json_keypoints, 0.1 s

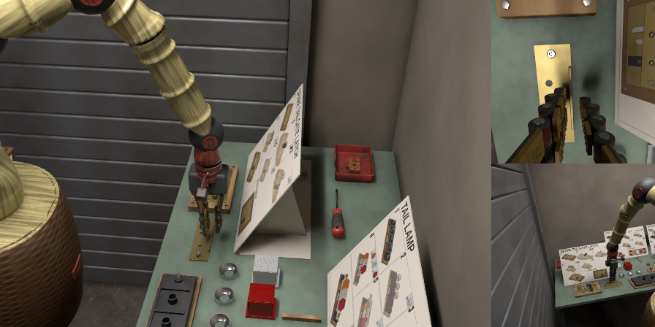R 509 145 54, 1 0 -100, 100 -6 1, 16. Base. Camera 647 -972 1078, -4 80 -59, 100 5 0
{"arm": {"points": [508.1, 144.8, 173.6, 491.2, 145.6, 53.5, 526.7, 143.5, 53.8]}, "base": [0.0, 0.0, 0.000]}

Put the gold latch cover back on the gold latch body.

{"arm": {"points": [507.6, 144.1, 169.9, 490.7, 144.9, 49.7, 526.2, 142.8, 50.0]}, "base": [0.0, -0.1, 0.000]}
